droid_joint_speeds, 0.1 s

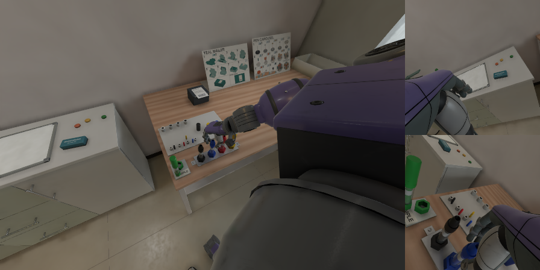R joints 80 96 -105 131 22 -35 65, 323 -338 97, -1 -1 -100, 99 11 -1, 31, tips 15 24 124, 23 70 126, 6 70 126, -10 40 66. L joints 96 60 -38 117 73 -106 44, 446 265 445, 0 0 -100, -100 0 0, 96, tips 15 12 123, 21 -106 124, 4 -106 125, -13 -107 122. Torso joints 497. Base. Head -45 50. Camera 103 -55 578, 45 -45 -77, -71 -71 0

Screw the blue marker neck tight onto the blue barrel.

[-0.39, 0.02, 0.47, -0.32, 1.49, 0.67, -2.06, 0.68, 0.000, 0.000, 0.000, 0.000, 0.000, 0.000, 0.000, 0.000, 0.000, 0.000, 0.000, 0.000, 0.00, 0.00, 0.00, 0.00, 0.00, 0.00, 0.00, 0.00, 0.000, 0.000, 0.000, 0.000, 0.000, 0.000, 0.000, 0.000, 0.000, 0.000, 0.000, 0.000, 0.000, 0.000, 0.000, 0.00, 0.00, 0.00]
